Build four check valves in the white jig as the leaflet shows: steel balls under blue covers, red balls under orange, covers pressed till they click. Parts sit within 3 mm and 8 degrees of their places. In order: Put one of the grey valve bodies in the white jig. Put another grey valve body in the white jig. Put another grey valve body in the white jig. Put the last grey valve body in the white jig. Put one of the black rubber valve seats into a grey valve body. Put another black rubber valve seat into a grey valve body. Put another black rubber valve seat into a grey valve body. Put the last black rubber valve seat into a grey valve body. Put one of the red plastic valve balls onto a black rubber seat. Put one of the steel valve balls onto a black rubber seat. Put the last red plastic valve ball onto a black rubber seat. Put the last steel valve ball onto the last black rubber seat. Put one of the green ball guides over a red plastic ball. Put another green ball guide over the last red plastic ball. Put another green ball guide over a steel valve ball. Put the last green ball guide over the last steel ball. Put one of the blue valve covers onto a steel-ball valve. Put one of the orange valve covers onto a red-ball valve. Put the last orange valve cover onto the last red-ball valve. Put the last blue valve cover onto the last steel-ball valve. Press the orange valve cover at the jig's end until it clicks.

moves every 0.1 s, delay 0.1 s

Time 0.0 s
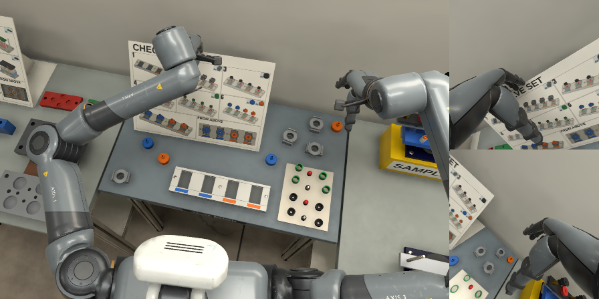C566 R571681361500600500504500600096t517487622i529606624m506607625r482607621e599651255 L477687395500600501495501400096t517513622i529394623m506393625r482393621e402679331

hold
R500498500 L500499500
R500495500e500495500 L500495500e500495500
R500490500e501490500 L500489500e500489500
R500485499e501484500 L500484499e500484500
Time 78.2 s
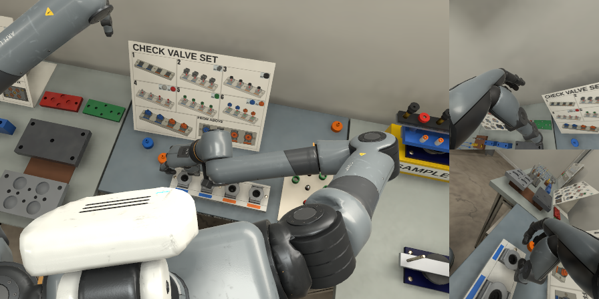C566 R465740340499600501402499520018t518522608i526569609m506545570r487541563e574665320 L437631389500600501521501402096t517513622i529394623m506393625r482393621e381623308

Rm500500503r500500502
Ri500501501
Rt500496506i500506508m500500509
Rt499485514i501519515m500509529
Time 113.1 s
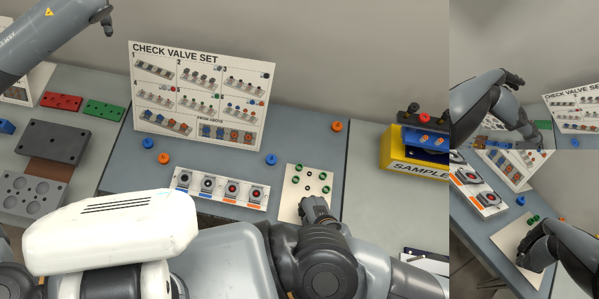C566 R555752310499600501495499600008t517532624i524557625m506555626r487540566e601641241 L437631389500600501521501402096t517513622i529394623m506393625r482393621e381624308

R500495499r500500497
R499490500500499499500m500499499e502490504
R495485502500496499500t501504499i500497499r500500497e505483510
R491481503500492500500r500501498e507477522
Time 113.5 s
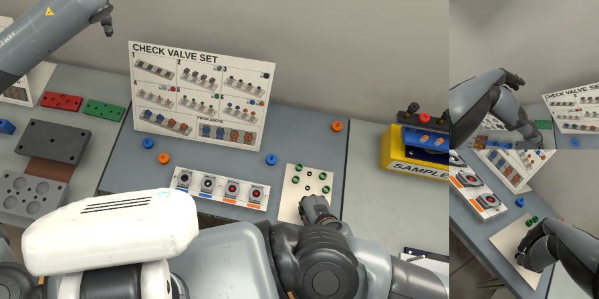C566 R555749310500600501494499600006t516535623i525559625m506557624r487540564e601639242 L437631388500600501521501402096t517513622i529394623m506393625r482393621e381623308

R484480505500490500500e510469544
R472483509500486500500e507479551
R462487513500483500500e504494542
R457492514500482500500
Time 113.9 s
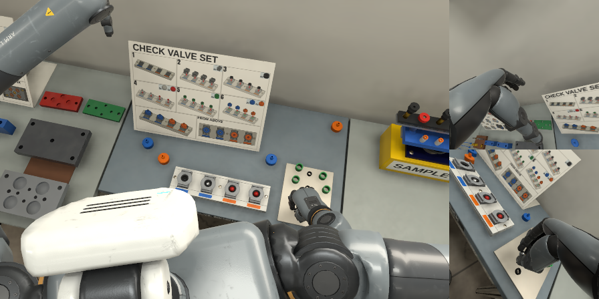C566 R545742313500600501476499597006t517535623i525558625m506557625r487541562e605629258 L437631389500600501521501402096t517513622i529394623m506393625r482393621e381623308

R457496514500483500500
R457498514500483500500
R456499514500482500500
R456500515500482501500
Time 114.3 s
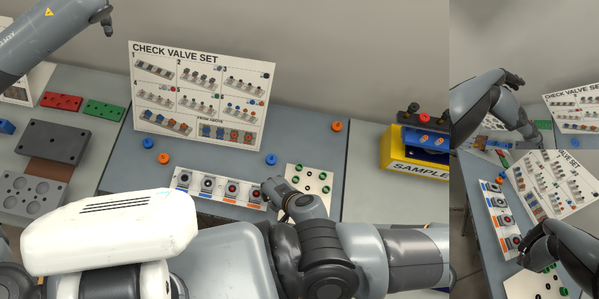C566 R526740319500600501451499587006t517535623i525558625m506557625r487541562e605637268 L437631388500600501521501402096t517513622i529394623m506393625r482393621e381623308

R456500516500482501500
R455499516500482500500
R455498515500482500500
R456499515500482500500e483524539
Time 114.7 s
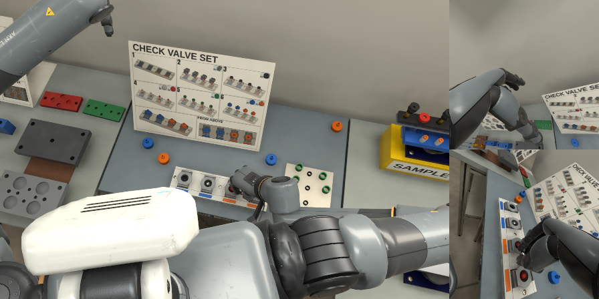C566 R506740326500600501429499571006t517535623i525558625m506557624r487541562e601652279 L437631389500600501521501402096t517513622i529394623m506393625r482393621e381623308

R456499515500483501500e480521541
R456499516500483501500
R455499516500482501500
R455499516500482500500
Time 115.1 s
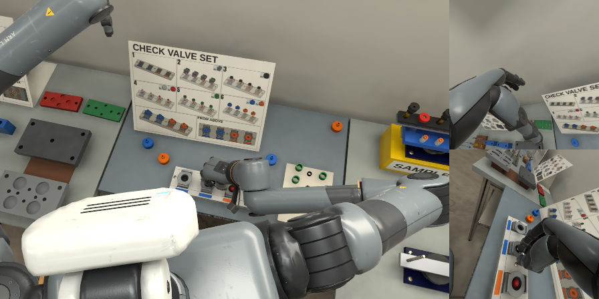C566 R487740332499600501413499549006t517535623i525558625m506557624r487541562e593662297 L437631389500600501521501402096t517513622i529394623m506393625r482393621e381623308

R457500515500483500500
R460504514500484501500
R467508511500487501500
R482512506500492501500
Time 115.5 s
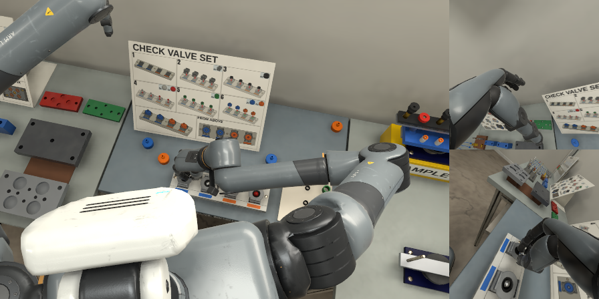C566 R468742338499600501403499525006t517535623i525558625m506557624r487541562e579666314 L437631389500600501521501402096t517513622i529394623m506393625r482393621e381623308

R495513502500496500500
R500507500
R501502499
hold
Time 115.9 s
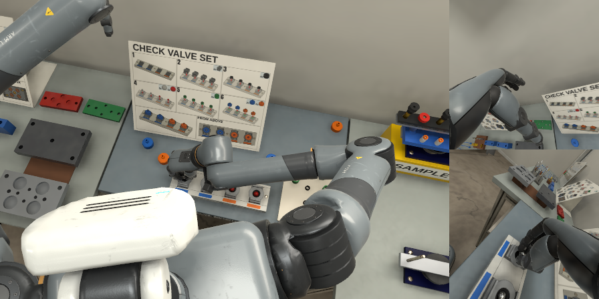C566 R465746339499600501402499520006t517535623i525558625m506557624r487541562e573668318 L437631389500600501521501402096t517513622i529394623m506393625r482393621e381623308

hold
Rt500502500i500498500
R500500500500499501500t500501500i500499500m500499500
Rt500499500i500501500m500501500
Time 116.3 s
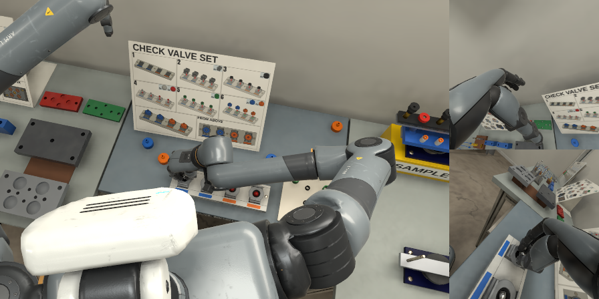C566 R465746339499600501402499520007t517534624i525558625m506557624r487541562e573668318 L437631389500600501521501402096t517513622i529394623m506393625r482393621e381623308

R500499500500501500500t500499500i500502500m500502500
R501495500t500498500i500503500m500503500
R504491501500500500500t500497500i500503500m500503500
R516491505t500493500i501507500m500508500r500500501
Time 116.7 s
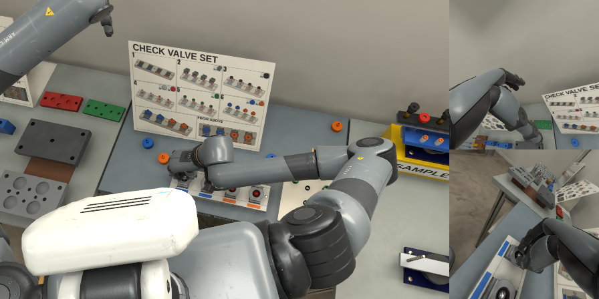C566 R466745339499600501402499520011t517532624i525561625m506559625r487541562e574668318 L437631389500600501521501402096t517513622i529394623m506393625r482393621e381623308

R529493508500499500500t500490500i501510500m500512500r500499503
R541496511500498500500m500510500r500499504e522466497
R548499512
R551500512499499500500r500500502
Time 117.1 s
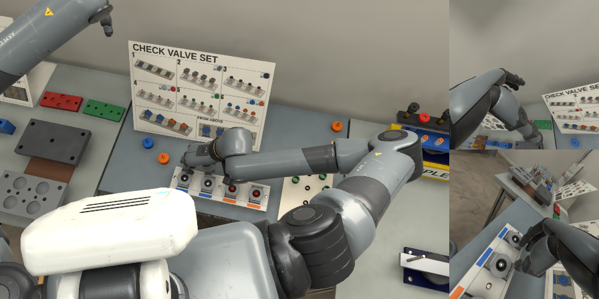C566 R480742343499600502402499518031t516523624i526570625m506570625r487540565e581658317 L437631389500600501521501402096t517513622i529394623m506393625r482393621e381623308

R551500510499498500500
R551500508
R550500505500499500500
R548500503500498499500
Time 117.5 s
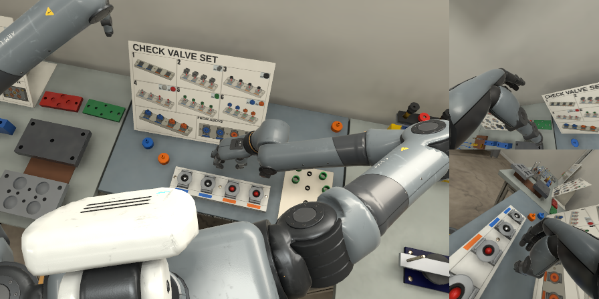C566 R502743347499600501401499516032t516522624i526571625m506571625r487540566e589641313 L437631389500600501521501402096t517513622i529394623m506393625r482393621e381623308

R546501501499498499500
R547501498
R549501495499498500500
R550501492499497500500
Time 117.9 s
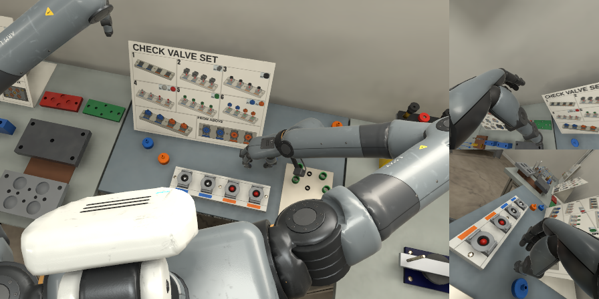C566 R521743348499600501401499514032t516522624i526571625m506571625r487540566e593629308 L437631389500600501521501402096t517513622i529394623m506393625r482393621e381623308

R550500490499497500500
R550500488
R549500486500498499500
R549501483500497499500
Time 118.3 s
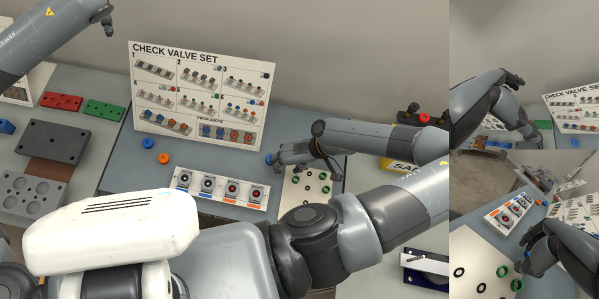C566 R543743344499600500401499511032t516522624i526571625m506571625r487540566e598625298 L437631389500600501521501402096t517513622i529394623m506393625r482393621e381623308

R548501481
R545503481499498500500
R542506482
R532509486500499500500
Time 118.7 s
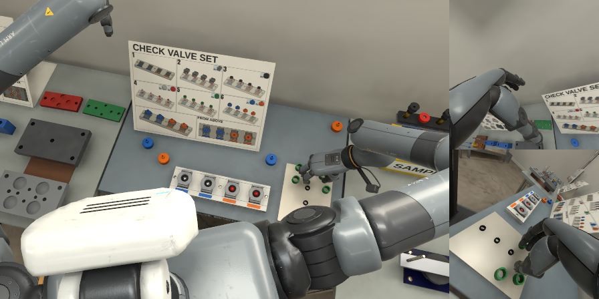C566 R566745335500600500400500508033t516522624i526571625m506571625r487540566e599621292 L437631389500600501521501402096t517513622i529394623m506393625r482393621e381623308

R520512491500499500500
R509510496
hold
hold
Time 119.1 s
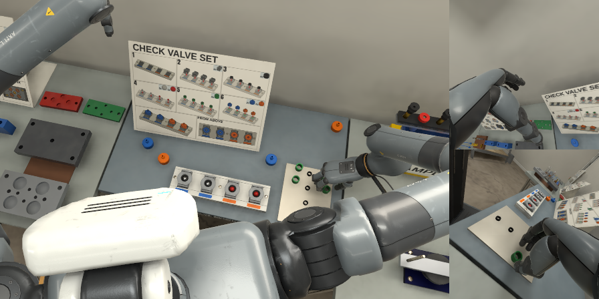C566 R574749332499600500400499507033t516522624i526571625m506571625r487540566e600623292 L437631389500600501521501402096t517513622i529394623m506393625r482393621e381623308

hold
R500508499t500502500i500498500m500499500
R500514499t500506500i499494500m500495500
R500511500
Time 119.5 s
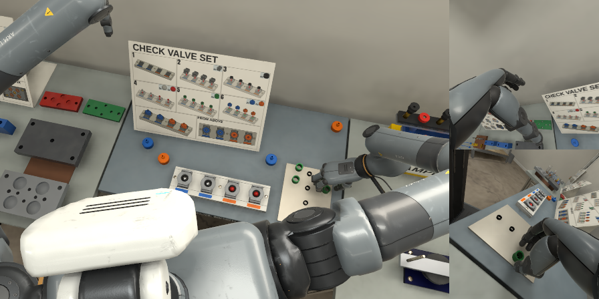C566 R574751332500600500400500507031t516523624i526570625m506571625r487540566e600624292 L437631388500600501521501402096t517513622i529394623m506393625r482393621e381623308

Rt500506500i499494500m500495500
R500500500t500505500i499494500m500495500
Rt500505500i499494500m500495500
Rt500505500i499493500m500495500
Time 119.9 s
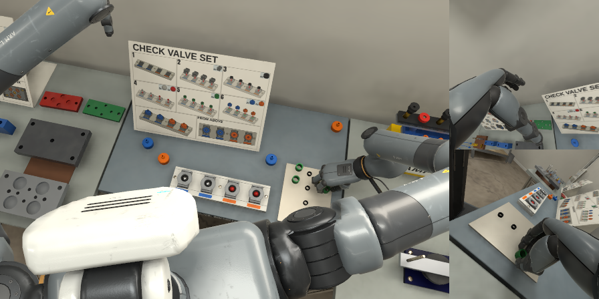C566 R574753332500600500400500507018t516529624i525563625m506564625r487540566e600626293 L437631389500600501521501402096t517513622i529394623m506393625r482393621e381623308

Rt501500500i500499499m500495500
Rt501505498i500496498m500499499
R500499500t501509497i500495498m500498498r500500498
R500496500t501512497r500500497
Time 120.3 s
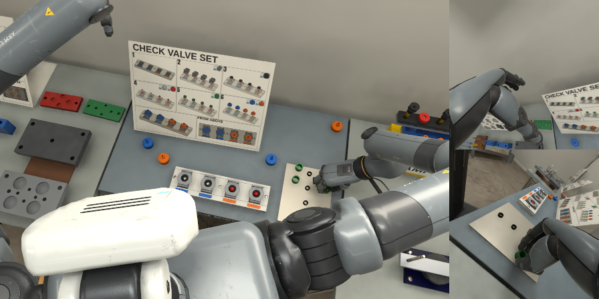C566 R574753332500600500400500507016t517529624i525561625m506562625r487540566e600626293 L437631389500600501521501402096t517513622i529394623m506393625r482393621e381623308

R498491500t501510498i500494499m500497499
R492483499500501500500r500500497
R484478498r500500497
R471479497500502500500
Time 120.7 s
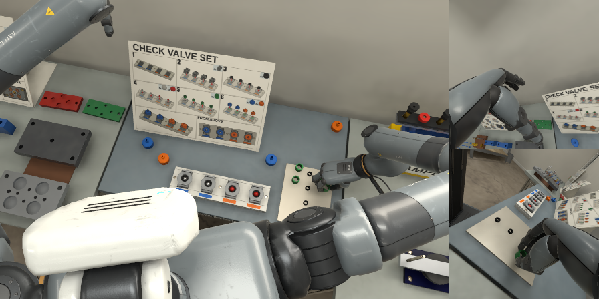C566 R572747332500600500400500508015t516531624i525562625m506562625r487540563e600623292 L437631389500600501521501402096t517513622i529394623m506393625r482393621e381623308

R459483496500503500500r500500497
R454486496500503500500
R453489496500503501500
R453491495500503501500r500501498
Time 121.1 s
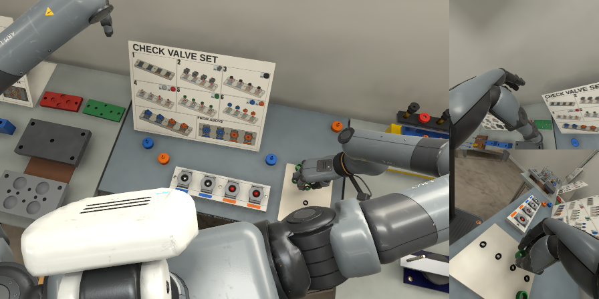C566 R554740330500600500401500512015t516531624i525561625m506562625r487540559e599616289 L437631389500600501521501402096t517513622i529394623m506393625r482393621e381623308

R454492496500503500500
R460493497
R465494497500502500500r500501498
R469496498500502500500
